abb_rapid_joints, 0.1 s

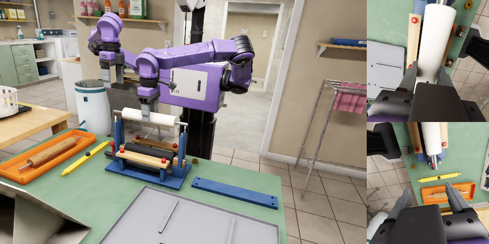R joints 126 47 82 98 -15 -132 8, 465 -196 353, 0 0 -100, 100 6 0, 75. L joints 128 8 63 83 -21 -94 3, 487 -22 249, 0 0 -100, -100 -5 0, 44. Torso joints 724. Base. Camera 1193 381 586, -86 -32 -40, -37 93 6
T_ROB_R: MoveAbsJ [126.0,46.5,81.9,98.0,-14.7,-131.6,7.9], vmax, fine, tool0;
T_ROB_R: g_MoveTo 75.5;
T_ROB_L: MoveAbsJ [127.8,7.7,63.2,82.7,-21.3,-93.7,2.6], vmax, fine, tool0;
T_ROB_L: g_MoveTo 44.5;
Set_torso [723.6];
Set_base [0.0,0.0,0.0];

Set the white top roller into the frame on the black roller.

T_ROB_R: MoveAbsJ [126.1,46.6,81.9,98.2,-14.6,-131.6,8.0], vmax, fine, tool0;
T_ROB_L: MoveAbsJ [125.9,7.9,61.8,85.0,-25.0,-89.3,2.0], vmax, fine, tool0;
T_ROB_L: g_MoveTo 35.0;
